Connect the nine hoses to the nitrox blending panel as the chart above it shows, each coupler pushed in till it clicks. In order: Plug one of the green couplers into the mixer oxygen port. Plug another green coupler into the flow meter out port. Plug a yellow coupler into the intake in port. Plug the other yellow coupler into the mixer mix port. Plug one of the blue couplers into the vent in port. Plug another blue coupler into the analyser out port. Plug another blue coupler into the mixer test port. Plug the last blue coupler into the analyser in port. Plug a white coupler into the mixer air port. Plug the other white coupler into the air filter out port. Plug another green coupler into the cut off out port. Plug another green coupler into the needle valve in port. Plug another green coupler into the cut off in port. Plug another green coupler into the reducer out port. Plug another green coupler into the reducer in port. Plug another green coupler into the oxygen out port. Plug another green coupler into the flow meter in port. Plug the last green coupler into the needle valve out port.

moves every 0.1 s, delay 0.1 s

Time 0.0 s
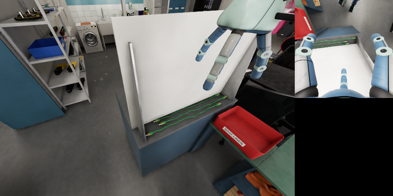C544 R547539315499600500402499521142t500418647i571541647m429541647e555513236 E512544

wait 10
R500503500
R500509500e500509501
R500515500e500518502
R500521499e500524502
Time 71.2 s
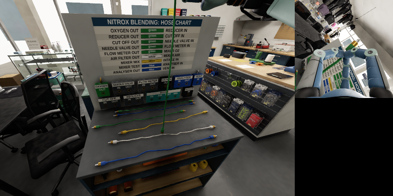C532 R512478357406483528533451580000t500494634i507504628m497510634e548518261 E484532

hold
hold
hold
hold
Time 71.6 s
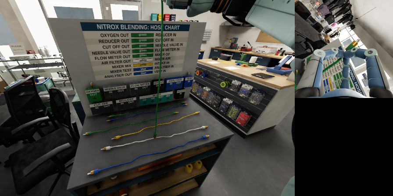C532 R509478357405483526531451581000t500494634i507504628m497510634e547518262 E483532

hold
hold
hold
hold
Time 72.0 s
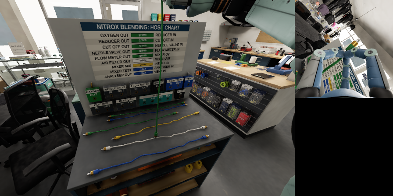C532 R509478357405483526531451581000t500494634i507504628m497510634e547518262 E483532

hold
hold
hold
hold
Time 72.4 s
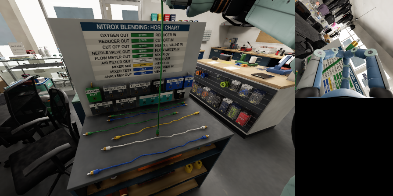C532 R509478357405483526531451581000t500494634i507504628m497510634e547518262 E483532

hold
hold
hold
hold
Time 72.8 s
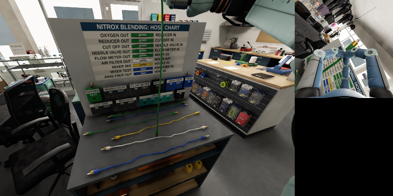C532 R509478357405483526531451581000t500494634i507504628m497510634e547518262 E483532

hold
hold
hold
hold
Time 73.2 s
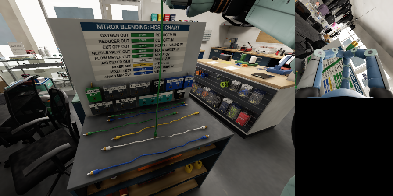C532 R509478357405483526531451581000t500494634i507504628m497510634e547518262 E483532

hold
hold
hold
hold
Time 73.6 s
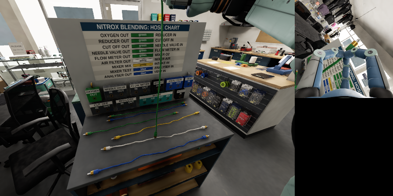C532 R509478357405483526531451581000t500494634i507504628m497510634e547518262 E483532

hold
hold
hold
hold
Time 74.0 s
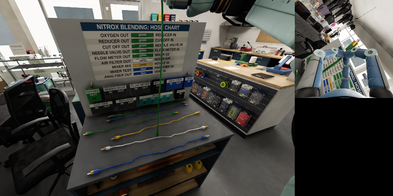C532 R509478357405483526531451581000t500494634i507504628m497510634e547518262 E483532

hold
hold
hold
hold
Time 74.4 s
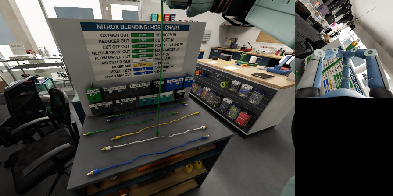C532 R509478357405483526531451581000t500494634i507504628m497510634e547518262 E483532

hold
hold
hold
hold
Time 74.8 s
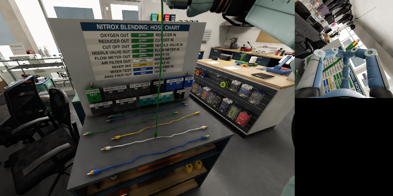C532 R509478357405483526531451581000t500494634i507504628m497510634e547518262 E483532

hold
hold
hold
hold
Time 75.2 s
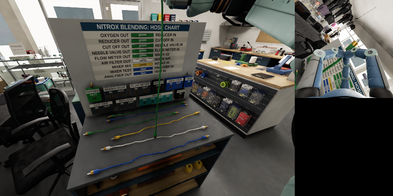C532 R509478357405483526531451581000t500494634i507504628m497510634e547518262 E483532

hold
hold
hold
hold
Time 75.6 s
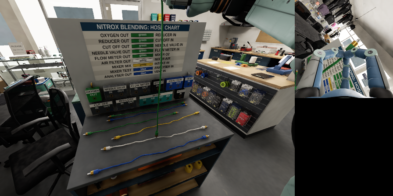C532 R509478357405483526531451581000t500494634i507504628m497510634e547518262 E483532

hold
hold
hold
hold
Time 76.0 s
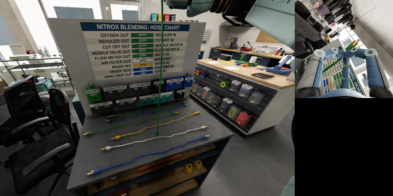C532 R509478357405483526531451581000t500494634i507504628m497510634e547518262 E483532

hold
hold
hold
hold
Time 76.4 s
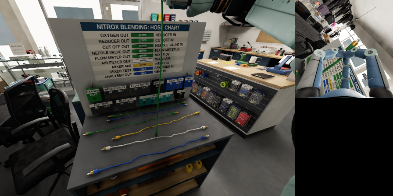C532 R509478357405483526531451581000t500494634i507504628m497510634e547518262 E483532

hold
hold
hold
hold
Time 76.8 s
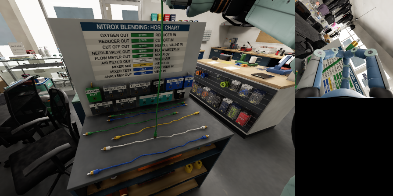C532 R509478357405483526531451581000t500494634i507504628m497510634e547518262 E483532

hold
hold
hold
hold
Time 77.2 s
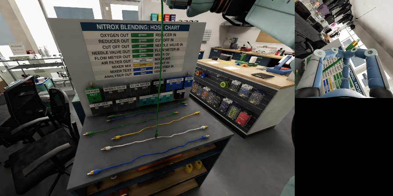C532 R509478357405483526531451581000t500494634i507504628m497510634e547518262 E483532

hold
hold
hold
hold
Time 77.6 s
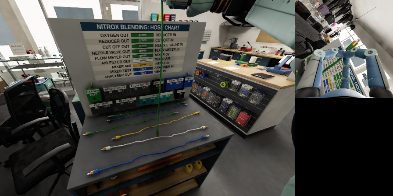C532 R509478357405483526531451581000t500494634i507504628m497510634e547518262 E483532

hold
hold
hold
hold
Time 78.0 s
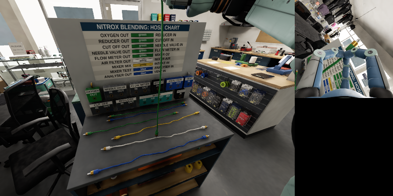C532 R509478357405483526531451581000t500494634i507504628m497510634e547518262 E483532

hold
hold
hold
hold
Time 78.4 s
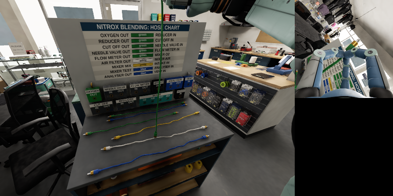C532 R509478357405483526531451581000t500494634i507504628m497510634e547518262 E483532

hold
hold
hold
hold
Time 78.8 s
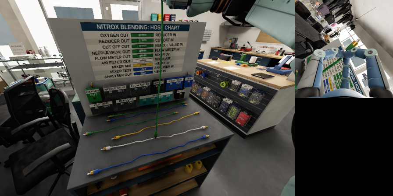C532 R509478357405483526531451581000t500494634i507504628m497510634e547518262 E483532

hold
hold
hold
hold
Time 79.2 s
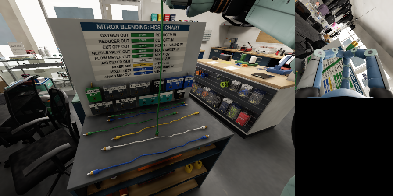C532 R509478357405483526531451581000t500494634i507504628m497510634e547518262 E483532

hold
R499500500
R494500498
R489500495
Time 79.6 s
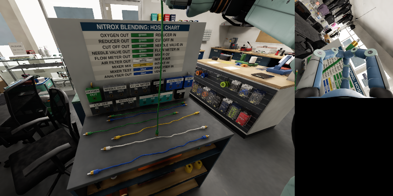C532 R508478357405483526531451581000t500494634i507504628m497510634e547518261 E483532

R482499492
R477499491
R473500490
R471500489500501500500
